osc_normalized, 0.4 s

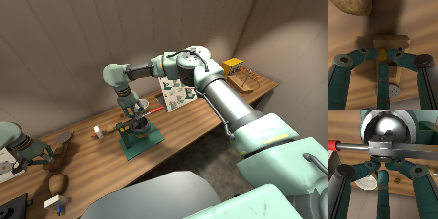R 562 -7 213, 8 -16 -98, 24 96 -13, 10, tips 0 -14 147, 11 6 146, -11 6 146. L 512 449 71, 0 0 -100, -39 92 0, 19, tips 0 16 147, 16 -9 147, -15 -8 147. Base. Head -17 45. Camera 105 -21 682, 67 -21 -71, -29 -96 0

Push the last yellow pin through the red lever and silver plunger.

[0.000, 0.000, 0.000, 0.000, 0.000, 0.000, 0.86, 0.000, 0.000, 0.000, 0.000, 0.000, 0.000, 0.000, 0.000, 0.000, -0.001, -0.001, -0.033, -0.001, 0.004, -0.001, 1.00, 0.000, -0.054, -0.029, -0.069, 0.042, -0.041, 0.075, 0.038, -0.043, 0.000, 0.000, 0.000, 0.000, 0.000]
